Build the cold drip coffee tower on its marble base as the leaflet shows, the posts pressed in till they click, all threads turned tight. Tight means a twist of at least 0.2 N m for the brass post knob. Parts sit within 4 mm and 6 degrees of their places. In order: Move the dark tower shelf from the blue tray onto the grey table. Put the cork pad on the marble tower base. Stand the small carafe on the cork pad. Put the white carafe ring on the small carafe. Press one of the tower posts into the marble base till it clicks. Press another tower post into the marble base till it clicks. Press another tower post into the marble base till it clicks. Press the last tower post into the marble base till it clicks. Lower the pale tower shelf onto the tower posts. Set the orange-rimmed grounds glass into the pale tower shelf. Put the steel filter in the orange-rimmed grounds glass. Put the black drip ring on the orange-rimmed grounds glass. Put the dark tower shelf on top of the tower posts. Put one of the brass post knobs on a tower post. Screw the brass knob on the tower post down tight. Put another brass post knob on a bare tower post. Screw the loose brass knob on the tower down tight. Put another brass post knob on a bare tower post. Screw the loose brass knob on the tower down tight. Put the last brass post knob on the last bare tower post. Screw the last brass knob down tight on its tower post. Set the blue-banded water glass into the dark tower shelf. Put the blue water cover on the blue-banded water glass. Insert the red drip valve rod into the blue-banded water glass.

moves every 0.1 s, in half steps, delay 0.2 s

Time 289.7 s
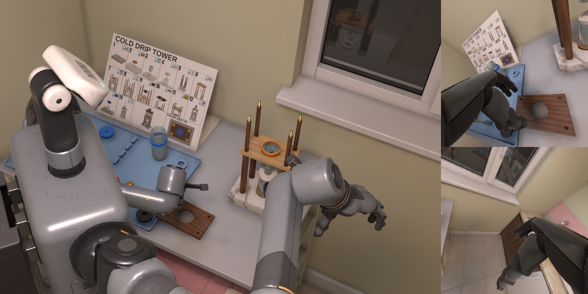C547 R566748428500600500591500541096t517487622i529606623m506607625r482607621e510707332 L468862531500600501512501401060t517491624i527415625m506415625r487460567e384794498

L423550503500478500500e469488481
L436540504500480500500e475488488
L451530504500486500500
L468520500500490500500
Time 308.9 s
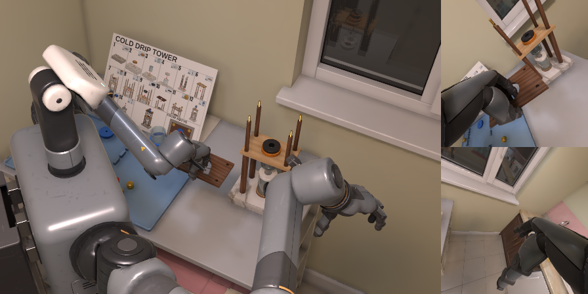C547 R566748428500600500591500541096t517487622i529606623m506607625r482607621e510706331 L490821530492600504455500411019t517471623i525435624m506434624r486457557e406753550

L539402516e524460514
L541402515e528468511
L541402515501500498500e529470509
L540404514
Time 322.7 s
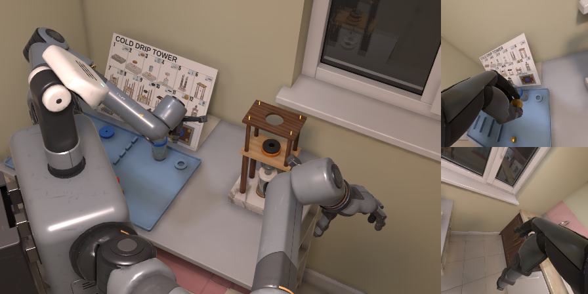C547 R566748428500600500591500541096t517487622i529606623m506607625r482607621e510707332 L475818561499600501510501400016t517470624i525438625m506437624r487458557e395738551

L582434495500524500500
L582434495500524500500
L582434495500524500500
L582434495501524498500e556504506
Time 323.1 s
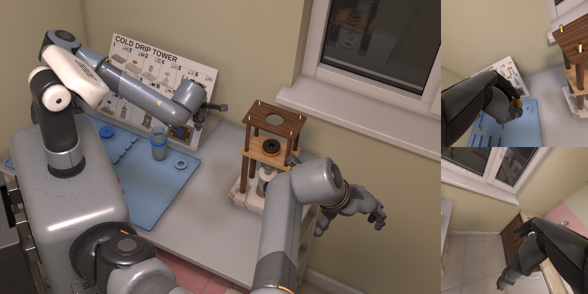C547 R566748428500600500591500541096t517487622i529606623m506607625r482607621e510707332 L495801560499600500489500401016t517470624i525438625m506437624r487458557e404742553

L582434495501524498500e557502504
L582434495500524500500e562500502
L582434495500524500500
L584446495501524498500
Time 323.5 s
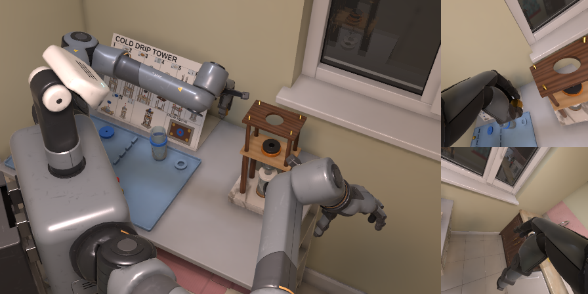C547 R566748428500600500591500541096t517487622i529606623m506607625r482607621e510706331 L511789559499600500474500404016t517470624i525438625m506437624r487458557e417742554

L587460494501524498500
L589482493501524498500
L594502493499524497500
L595522494499524497500
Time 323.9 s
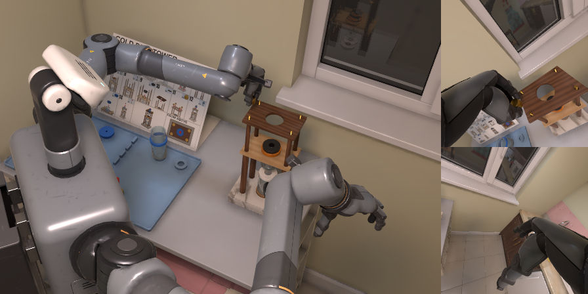C547 R566748428500600500591500541096t517487622i529606623m506607625r482607621e510706331 L533778558499600500454500411016t517470624i525438625m506437624r487458557e433743552

L595534494501522498500
L587536494501520498500e563506472
L573530495501518498500
L549520496501512498500
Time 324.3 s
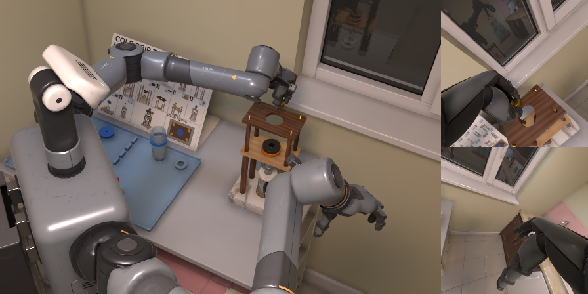C547 R566748428500600500591500541096t517487622i529606623m506607625r482607621e510706331 L553784556499600500440499420016t517470624i525438625m506437624r487458557e448746546

L529514497501508498500
hold
hold
hold
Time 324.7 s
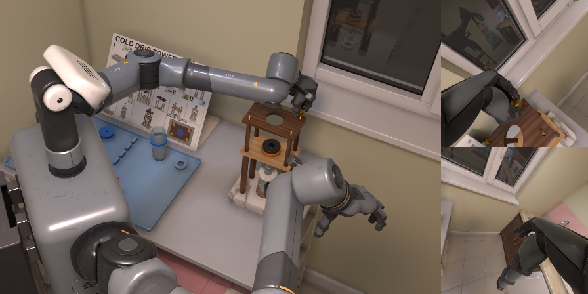C547 R566748428500600500591500541096t517487622i529606623m506607625r482607621e510706331 L561787556499600500435499424016t517470624i525438625m506437624r487458557e454746542

L500500500
L502502501
L503506503501498498500
L502512505
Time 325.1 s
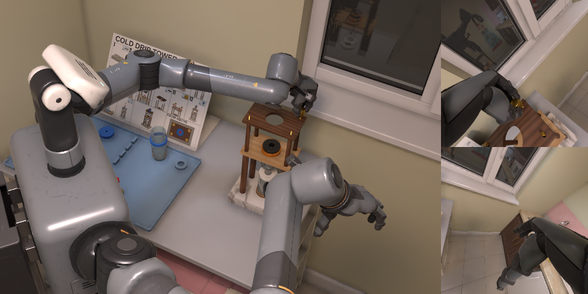C547 R566748428500600500591500541096t517487622i529606623m506607625r482607621e510706331 L561788556499600500435500424016t517470624i525438625m506437624r487458557e454746542

L500510504
hold
hold
hold
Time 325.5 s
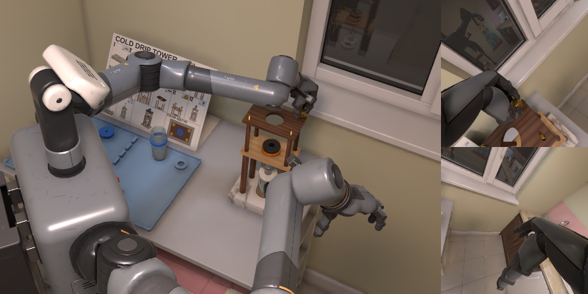C547 R566748428500600500591500541096t517487622i529606623m506607625r482607621e510706331 L562789557500600501435501424016t517470624i525438625m506437624r487458557e454747542

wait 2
L499502502
L499506502
L500510500
L500512500
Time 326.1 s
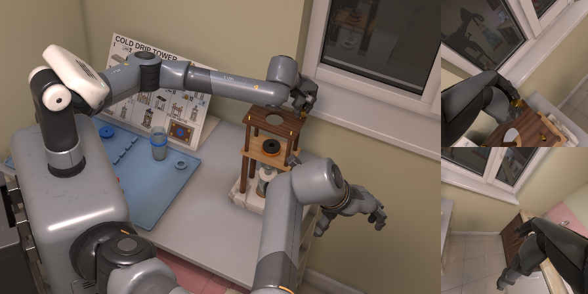C547 R566748428500600500591500541096t517487622i529606623m506607625r482607621e510706331 L561790557500600501435501424016t517470624i525438625m506437624r487458557e454747542

L498512499
L499508497
L500498500
hold
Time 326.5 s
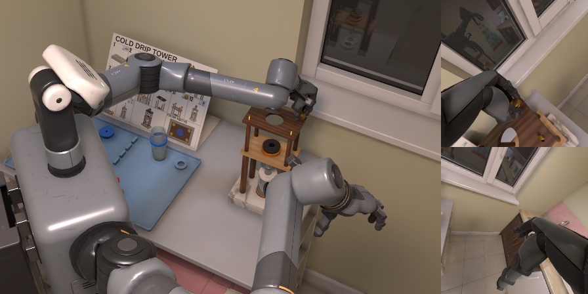C547 R566748428500600500591500541096t517487622i529606623m506607625r482607621e510706331 L561792557500600501435501424016t517470624i525438625m506437624r487458557e454748542

L500500500
hold
hold
hold
hold
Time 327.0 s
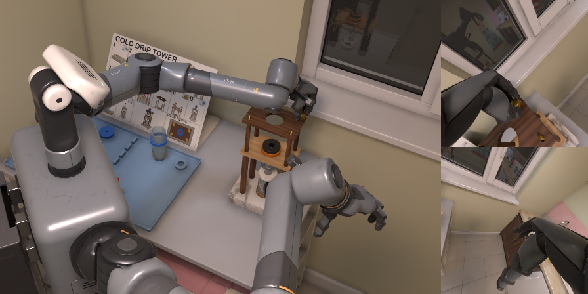C547 R566748428500600500591500541096t517487622i529606623m506607625r482607621e510706331 L562792557500600501435501424016t517471624i525438625m506437624r487458557e454748542

L498500499497510501500
L496500500497526501500
L496502500500552500500
L496502500500578500500
L496502500499592502500
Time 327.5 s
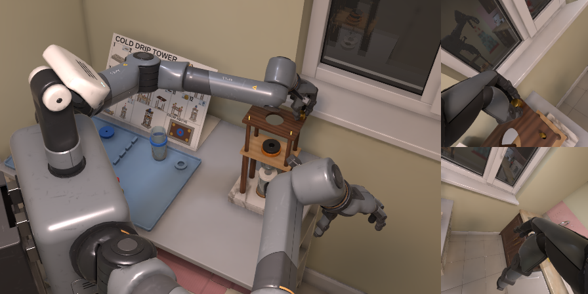C547 R566748428500600500591500541096t517487622i529606623m506607625r482607621e510706331 L561792557500600500425500434016t517470624i525438625m506437624r487458557e451748544

L495502502497596501500
L497502501498598499500
L499500502500596500500
L499500502500596500500
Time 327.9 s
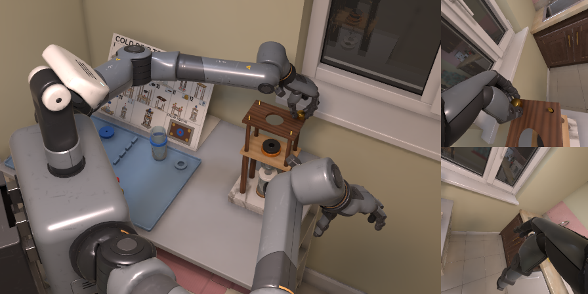C547 R566748428500600500591500541096t517487622i529606623m506607625r482607621e510706331 L561792557499600500400499505016t517470624i525437625m506437624r487458557e449744546

L501500503500594500500
L500500500498566499500
L499500497
L498500499500506500500
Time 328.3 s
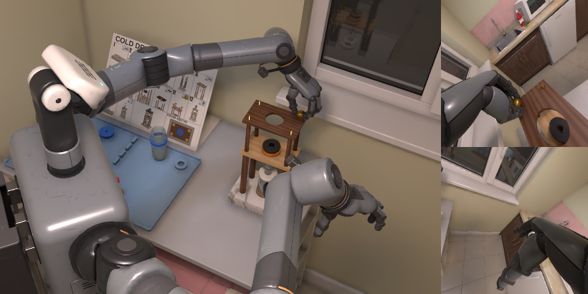C547 R566748428500600500591500541096t517487622i529606623m506607625r482607621e510706331 L561792558500600501420500560016t518470624i525437625m506438624r487458557e465740536

hold
hold
Lt500490497i499507498m500503499r500499499
Lt500496499i500503499m500501499
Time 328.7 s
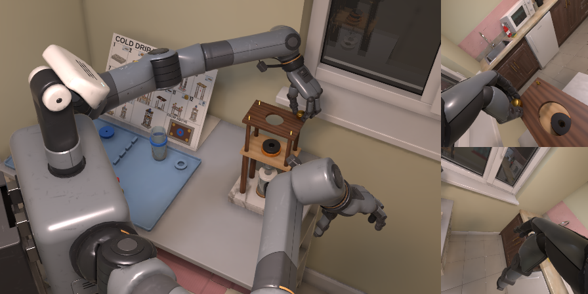C547 R566748428500600500591500541096t517487622i529606623m506607625r482607621e510706331 L561792558501600500424500564016t518470624i525438625m506438624r487458557e466739535

Lt500501500i500499500m500499500r500501500
Lm500499500r500501501
Lt500502500i500498500m500498500
Lt500502500i500498500m500498500
Lt500505500i500495500m500495500
